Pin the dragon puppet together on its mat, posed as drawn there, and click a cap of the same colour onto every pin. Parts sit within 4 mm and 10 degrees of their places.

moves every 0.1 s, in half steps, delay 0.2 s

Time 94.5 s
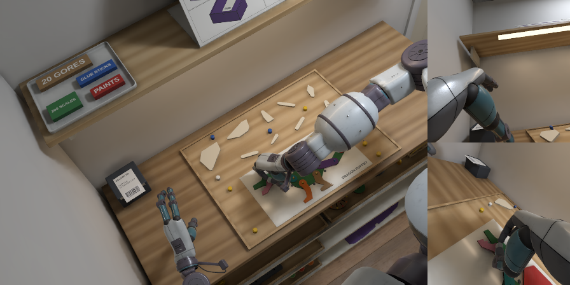C555 R495842434500600500422500562003t524541633i527573635m508554586e614754472 L425804397492540591541585467119t522514652i530370654m506370654e494828243

hold
hold
R501500502
hold
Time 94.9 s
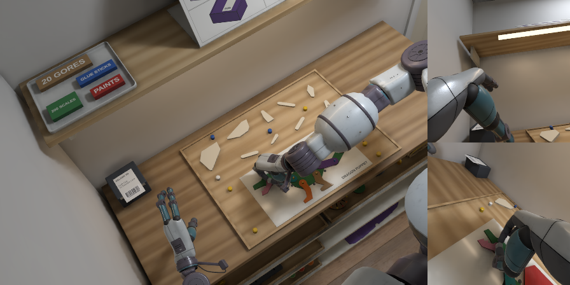C555 R495843434500600500422500562003t524541633i527573635m508554586e614754471 L425804397492540591541585467119t522514652i530370654m506370654e494828243

hold
hold
R500504500
R500506500t500502500i500499500
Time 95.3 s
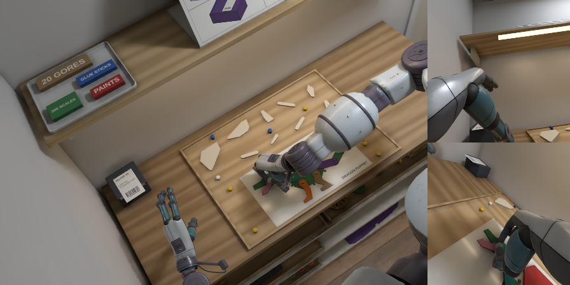C555 R496843434500600500422500562003t524541633i527573635m508554586e615754472 L425804397492540591541585467119t522514652i530370654m506370654e494828243

Rt500501500
Rt500499500i500500499
R500498500i500501500
Rt500499500i500501500
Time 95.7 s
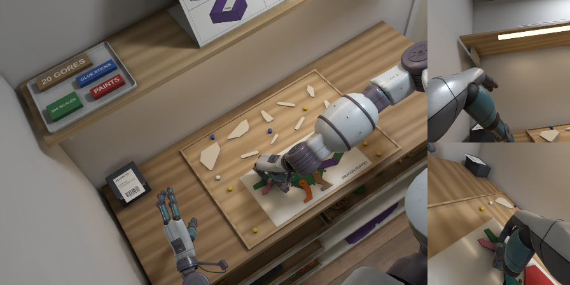C555 R495843434500600500422500562003t524540633i527573636m508554586e615755471 L425804397492540591541585467119t522514652i530370654m506370654e494828243

Rt500499500i500502500
Rt500497500i499503500
Rt500496500i499504500
Rt500498500i499504500m500500503
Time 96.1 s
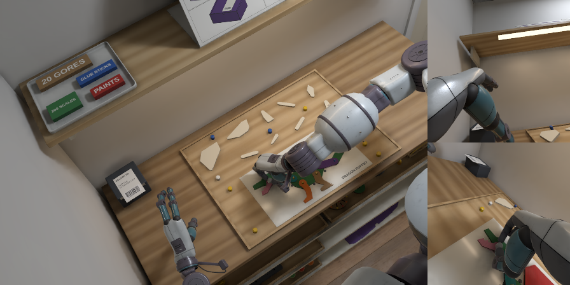C555 R496843434500600500422500562006t524539633i527575635m508554586e615755471 L425804397492540591541585467119t522514652i530370654m506370654e494828243

R500498500m500500505
R500488500i500501500m500500505
R498476497500498500500m500500504e498482504
R492466479500492500500e490478503
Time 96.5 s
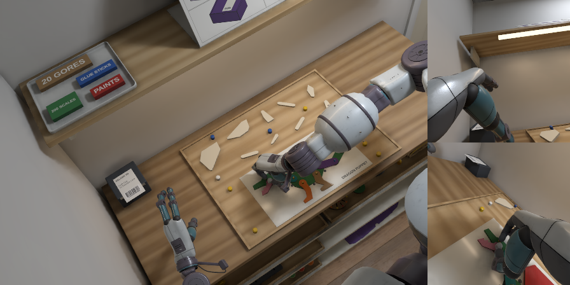C555 R496843434500600500422500562010t524536633i526579635m508554589e615755471 L425804397492540591541585467119t522514652i530370654m506370654e494828243

R485466458500486500500e479480503
R474478436500476500500e465490500
R468492422500470500500e454498497
R465498414500466500500e448500494
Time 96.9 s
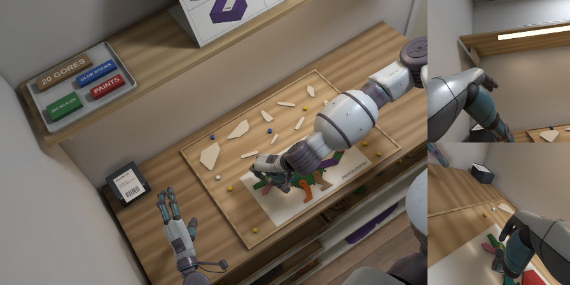C555 R493836428500600500417500556010t524536633i526580635m508554593e613751472 L425804397492540591541585467119t522514652i530370654m506370654e494828243

R466500415500466500500e447500492
R466500415500466500500e444500491
R466500415498466501500e443500490
R470500422497466499500
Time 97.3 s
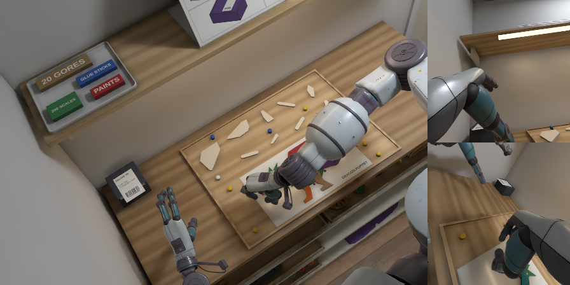C555 R486836411500600501406500535010t524536633i526580635m508554593e602751471 L425804397492540591541585467119t522514652i530370654m506370654e494828243

R474502436499468498500
R483506455500476500500
R489510469498482501500
R495506487
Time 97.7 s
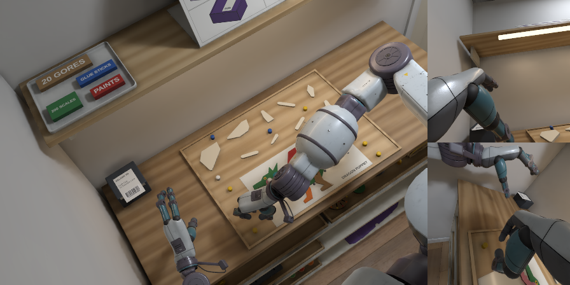C555 R481836396501600501401501512010t524536633i526580635m508554593e591750469 L425804397492540591541585467119t522514652i530370654m506370654e494828243

R498502497
hold
hold
R499506491
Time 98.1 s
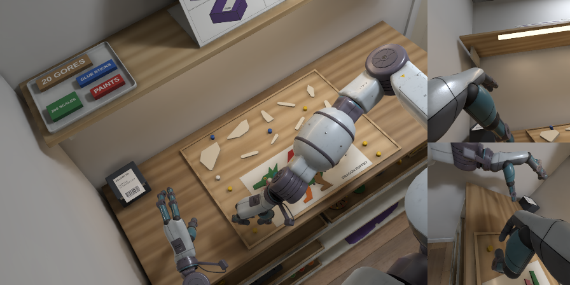C555 R480837393500600500400500506010t524536633i526580635m508554593e588750468 L425804397492540591541585467119t522514652i530370654m506370654e494828243

R499514482
R500530484e488518491
R500540493
R500536500
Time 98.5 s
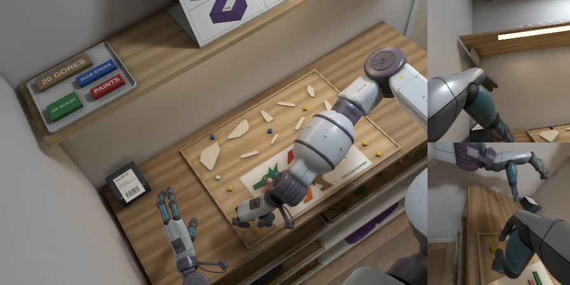C555 R480839391500600500400500506010t524536633i526580635m508554593e587752467 L425804397492540591541585467119t522514652i530370654m506370654e494828243

R502528499t500502500i500498500
R500512500t500505500i500495500
R499504498
Ri501495500
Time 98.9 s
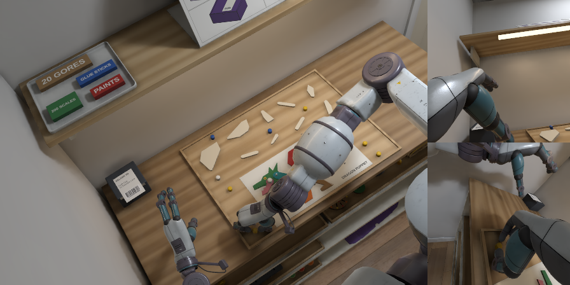C555 R480846390500600500400500506009t524537633i526579635m508554593e587757466 L425804397492540591541585467119t522514652i530370654m506370654e494828243

Rt501502500i501495500
Rt500498499i500499499
Rt501500499i500499499m500500498
Rm500500496
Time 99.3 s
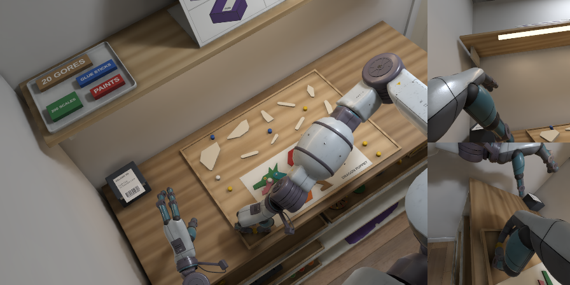C555 R479846390500600500400500506003t524541634i527573636m508554593e586757466 L425804397492540591541585467119t522514652i530370654m506370654e494828243

Rt500503499i500498499
Rm500500496
Rm500500497
R502498499i500498500
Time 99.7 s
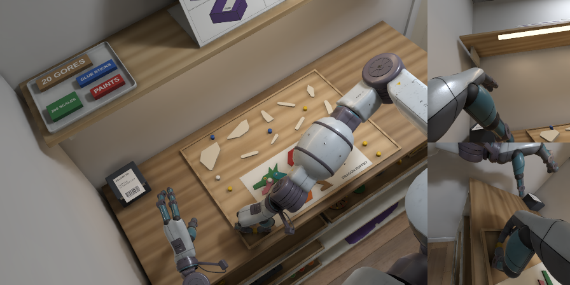C555 R479846390500600500400500506003t524540633i527573635m509554589e586757466 L425804397492540591541585467119t522514652i530370654m506370654e494828243

R502484499m500500499
R504468502m500500499
R516454516e519460517
R534450534
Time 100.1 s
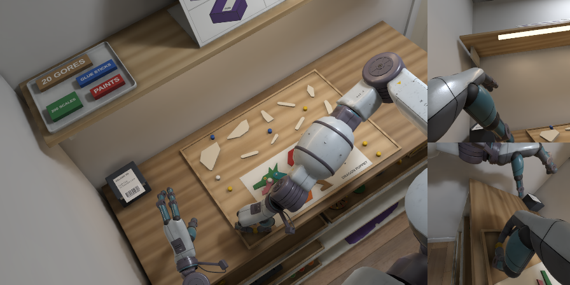C555 R480844390500600500400500506003t524540633i527573636m509554586e587757466 L425804397492540591541585467119t522514652i530370654m506370654e494828243

R555462551
R571482565e596468525
R579496572e605470521
R578498573e607470516
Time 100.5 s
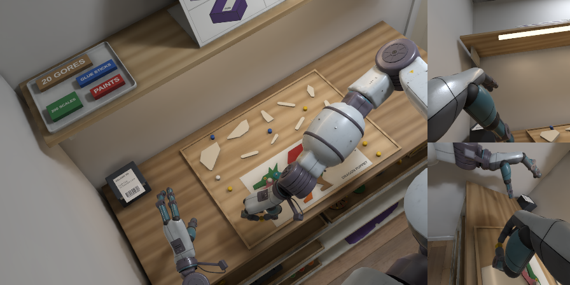C555 R488836398500600500400500506003t524541633i527573636m509554586e595749470 L425804397492540592541585467119t522514652i530370654m506370654e494828243

R577502571e607474512
R576502569e605472505
R576500569e605470501
R576500569e604470495
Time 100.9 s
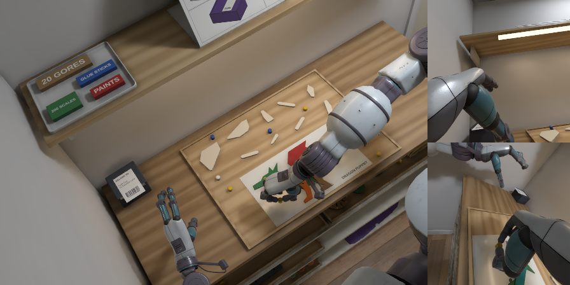C555 R504836413500600500400500506003t524541633i527573636m509554586e618743474 L425805397492540591541585467119t522514652i530370654m506370654e494828243

R571508565e592478490
R560512555e576484490
R538520538e544496492
R518526519e519506496
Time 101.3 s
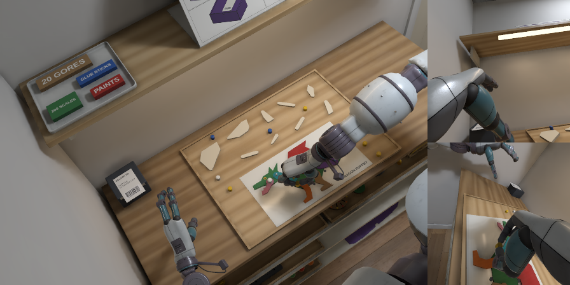C555 R519836427500600500400500506003t524541633i527573636m509554586e640738473 L425804397492539592541585467119t522514652i530370654m506370654e495828243

R504516507502500499500
hold
hold
hold
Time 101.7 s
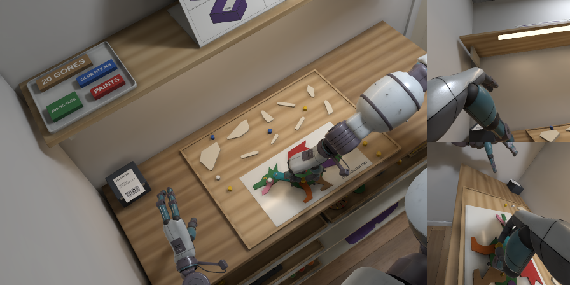C555 R523840431500600500400500506003t524541633i527573636m509554586e646738472 L425804397492540591541585467119t522514652i530370654m506370654e494828243

R497502499
hold
R497506499
R500508500
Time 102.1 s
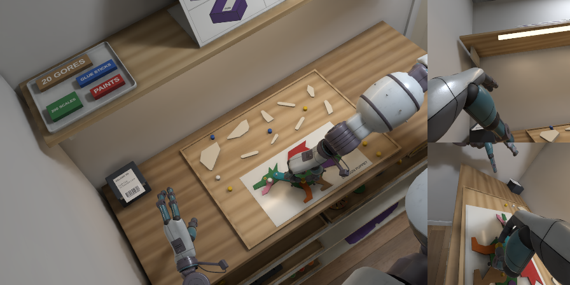C555 R523840430500600500400500506003t524541633i527573636m509554586e646738472 L425804397492540591541585467119t522514652i530370654m506370654e494828243

R500512500
R500510500
R500506500
hold
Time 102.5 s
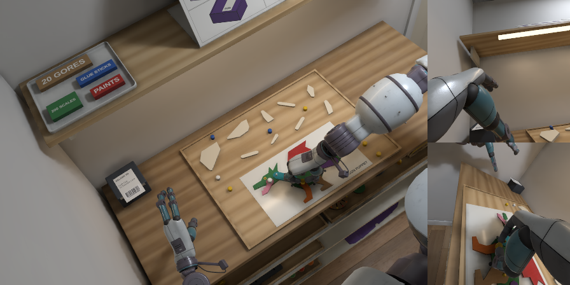C555 R523842430500600500400500506003t524541633i527573636m509554586e645739472 L425804397492540591541585467119t522514652i530370654m506370654e494828243

hold
R500502500
R500506500t500501500
R500504500i500499500
R500500500t500499500i500501500
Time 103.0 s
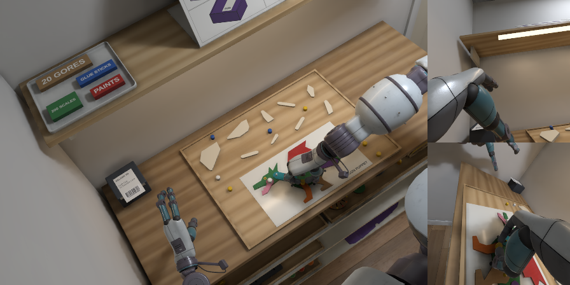C555 R523843430500600500400500506003t524540633i527573636m509554586e645740472 L425804397492540591541585467119t522514652i530370654m506370654e494828243

hold
Rt500499500i500501500
Rt500499500i500501500
Rt500497500i499503500
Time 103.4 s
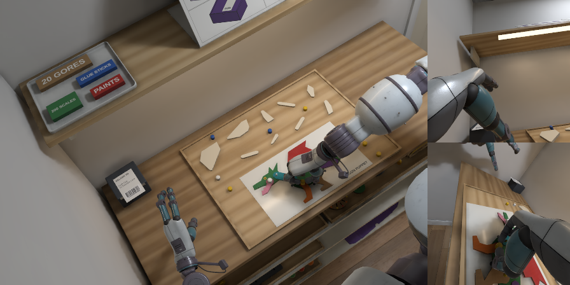C555 R523843430500600500400500506004t524539633i527574636m509554586e645740472 L425804397492540591541585467119t522514652i530370654m506370654e494828243

Rt500496500i499504500
Rt500497500i499505500m500500503
R500498500t501500500i500503499m500500505
R500484500m500500505
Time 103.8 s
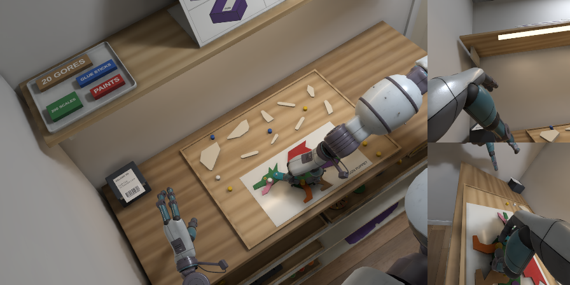C555 R523843430500600500400500506010t524536633i526578636m509554586e645740472 L425804397492540591541585467119t522514652i530370654m506370654e494828243

R494470501t500501500m500500504
R470464501500502500500
R441468502500506500500e444484512
R416482503500510500500e418494514
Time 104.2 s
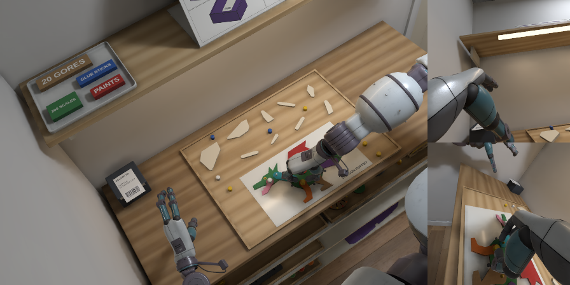C555 R522839431500600500400500507010t524537633i526580635m509554592e645739472 L425804397492540592541585467119t522514652i530370654m506370654e494828243

R401492505500510500500
R395498504500512500500
R396498505500512500500
R398498504501512502500e403512497
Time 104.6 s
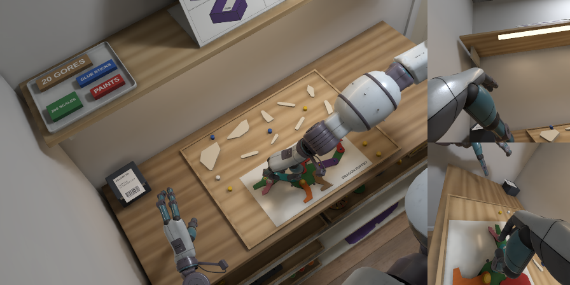C555 R504836431501600500401501513010t524537633i526580635m509554592e630737474 L425805397492540591541585467119t522514652i530370654m506370654e494828243

R400500503501512502500e403512492
R398500504501512502500e405512489
R398502504501512502500e408514485
R405502505501512502500
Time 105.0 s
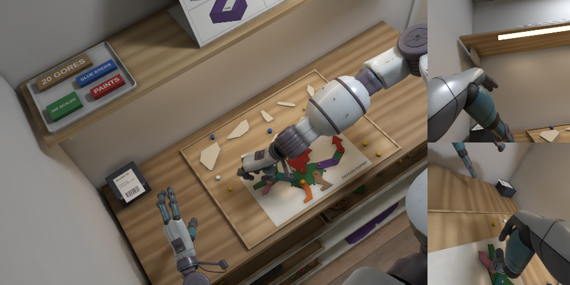C555 R483836432501600500402501522010t524537633i526580635m509554592e609740474 L425804397492540591541585467119t522514652i530370654m506370654e494828243

R419504504501512502500
R439508503501508502500
R460508503501506502500
R482506501
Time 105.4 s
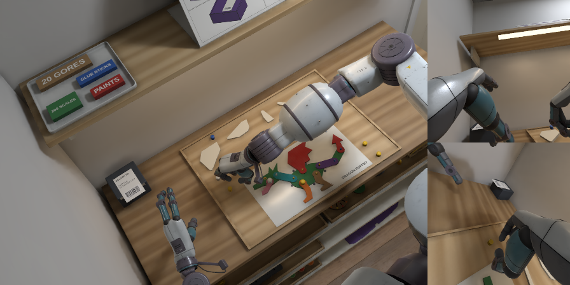C555 R464836433501600500405501530010t524537633i526580635m509554592e591742470 L425805397492540591541585467119t522514652i530370654m506370654e494828243

hold
R501500502
hold
R500502500
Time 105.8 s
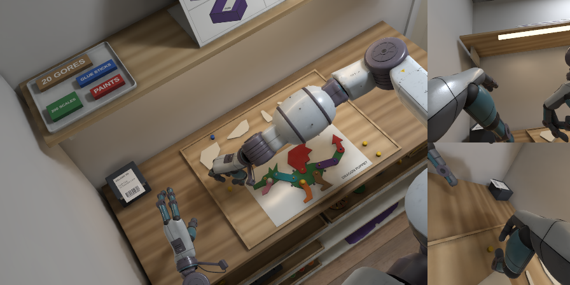C555 R460837433500600500405501532010t524537633i526580635m509554592e586744468 L425804397492540591541585467119t522514652i530370654m506370654e494828243

R498506492
R495514484
R496528486e487514494
R499540494e490520494
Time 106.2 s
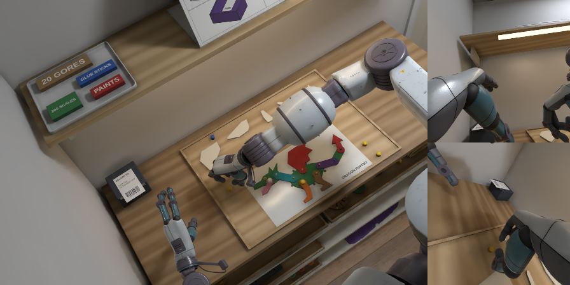C555 R460838432500600500405500531010t524537633i526580635m509554592e586745468 L425804397492540591541585467119t522514652i530370654m506370654e494828243

R500538500e494520494
R502528499t500501500i500499500
R499510498t500504500i500495500
hold
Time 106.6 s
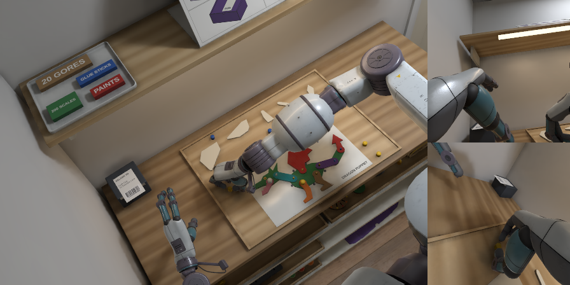C555 R460846430500600500405500532010t524537633i526580635m509554592e584749467 L425805397492540591541585467119t522514652i530370654m506370654e494828243

Rt500503500i500495500
Rt500502500i500495500
Rt500502500
Rt500499499i500499499
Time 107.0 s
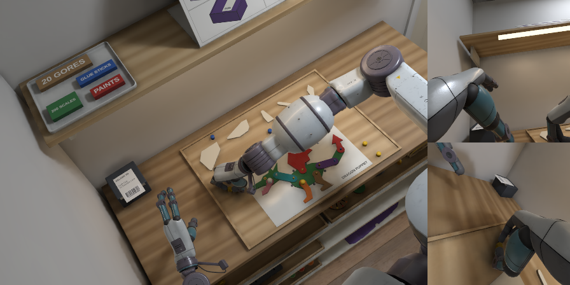C555 R460846430500600500405500531004t524540633i527575635m509554592e584750467 L425804397492540591541585467119t522514652i530370654m506370654e494828243

Rt500500499m500500497
Rt500502499i500498499m500500496
Rm500500496
Rm500500497
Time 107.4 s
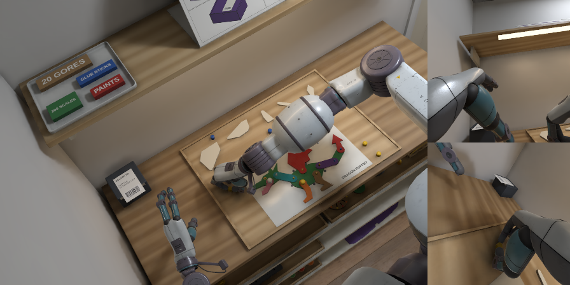C555 R460846430500600500405500532004t524540633i527574635m509554591e584750467 L425804397492540591541585467119t522514652i530370654m506370654e494828243

R500498500m500500497
R500482500
R505466501
R529450506500496500500
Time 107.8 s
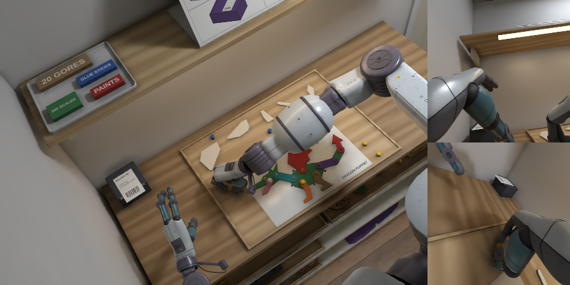C555 R460846430500600500405500532003t524540633i527573635m509554586e584750467 L425804397492540591541585467119t522514652i530370654m506370654e494828243

R559450509500492500500e558458524
R586466517500490500500e583462527
R604486520499488498500e600474525
R613500522499488498500e609482519
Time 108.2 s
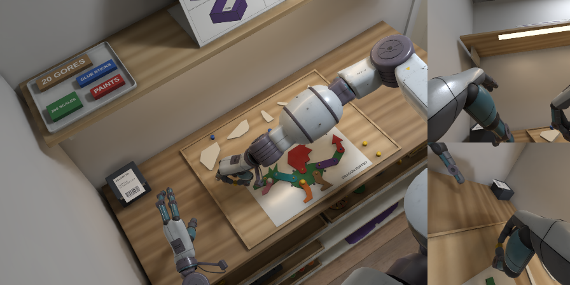C555 R467836432500600500404499528003t524540633i527573635m509554586e591744470 L425804397492540592541585467119t522514652i530370654m506370654e494828243

R611500523500488500500e610478514
R611502523499488498500
R613502522499488498500
R610500521499488498500
